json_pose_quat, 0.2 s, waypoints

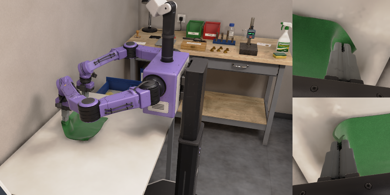R 551 -4 262, 10 0 -100, -100 0 -10, 5. L 548 230 263, 11 0 -99, 99 0 11, 3. Base. Camera -303 1505 1159, 26 -85 -46, -95 -30 2
{"right": {"position": [0.551, -0.004, 0.262], "rotation": [0.035, -0.706, 0.706, -0.034], "gripper": 0.005}, "left": {"position": [0.548, 0.230, 0.263], "rotation": [0.039, 0.705, 0.707, 0.037], "gripper": 0.003}, "base": [0.000, 0.000, 0.000]}

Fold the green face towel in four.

{"right": {"position": [0.495, -0.004, 0.242], "rotation": [0.024, -0.707, 0.706, -0.024], "gripper": 0.007}, "left": {"position": [0.492, 0.231, 0.242], "rotation": [0.017, 0.706, 0.708, 0.014], "gripper": 0.000}}
